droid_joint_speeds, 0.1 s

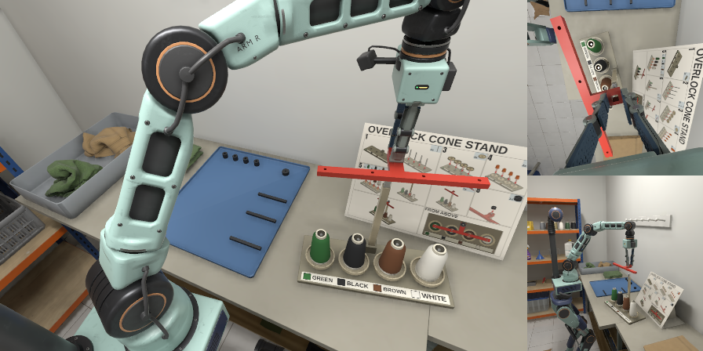R joints 30 29 -29 63 14 90 30, 400 -401 383, 1 0 -100, 100 7 1, 25. Torso joints 352. Base. Camera -94 -318 757, 67 29 -68, 29 -95 -11

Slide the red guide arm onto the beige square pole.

[-0.04, -0.02, 0.00, 0.23, -0.01, -0.21, -0.01, 1.00, 0.000, 0.000, 0.000, 0.00]
